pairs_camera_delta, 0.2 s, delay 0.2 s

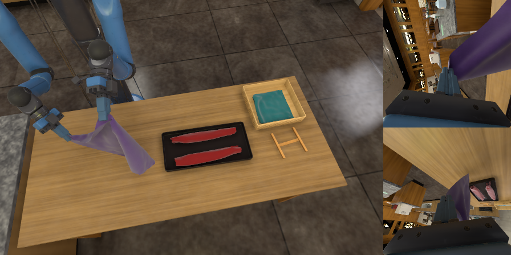R -512 42 913, 55 70 44, 36 -68 64, 2. L -283 -33 710, 9 99 -9, 27 6 96, 2. Base. Camera 1121, -2 -44 -90

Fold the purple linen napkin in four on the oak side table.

R: position x=-11 y=+6 z=-20 rotation rx=-4.3 ry=-5.6 rz=+1.2 grip=-2 | L: position x=+7 y=+0 z=+9 rotation rx=-0.1 ry=-13.9 rz=+6.8 grip=-1 | base forward=+0 left=+0 turn_left=+0.0
